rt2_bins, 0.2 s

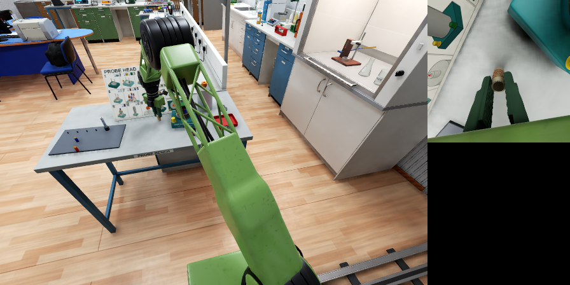R 970 299 40, 0 0 -100, -63 -78 0, 18. Base. Camera 20 176 679, 71 -16 -69, -22 -97 0

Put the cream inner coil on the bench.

0 128 128 124 128 128 128 219 128 128 128
